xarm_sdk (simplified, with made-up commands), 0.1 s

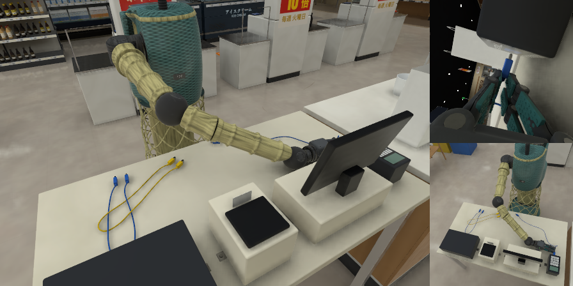R 812 471 846, 4 100 -1, -1 -1 -100, 11. Base. Camera 1350 -311 1444, -75 32 -58, 41 91 -3
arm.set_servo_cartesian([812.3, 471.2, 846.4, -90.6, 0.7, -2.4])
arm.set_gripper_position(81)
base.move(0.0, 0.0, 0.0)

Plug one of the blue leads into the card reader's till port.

arm.set_servo_cartesian([815.9, 473.2, 846.8, -90.2, 0.5, -2.6])
arm.set_gripper_position(1)
base.move(0.1, 0.0, 0.0)
